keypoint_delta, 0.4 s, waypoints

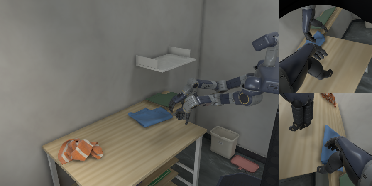R 264 831 1593, -4 99 14, -96 0 -27, 75, tips 15 1 125, 21 92 126, 4 92 126, -12 92 122, -28 93 107. L 291 832 1429, -1 100 5, 23 5 -97, 50, tips 15 -14 124, 21 -79 125, 4 -79 125, -13 -80 122, -28 -82 110. Base. Camera 1735, -1 39 92, 100 3 0

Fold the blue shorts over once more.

R499500498505501502496501500t500500500i500500500m500500500r500500500l500500500 L499501498500499501500499501t500500500i500500500m500500500r500500500l500500500 B499471512
